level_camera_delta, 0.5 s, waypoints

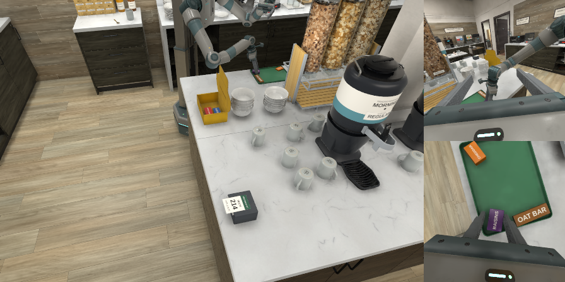R 371 1086 1934, 33 94 -6, -18 0 -98, 53. L 380 734 2159, -43 17 -88, -90 -3 44, 128. Base. Camera 1110, 0 70 71, 100 0 0

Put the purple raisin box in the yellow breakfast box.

R499481498500500500486 L500500500 B500500500
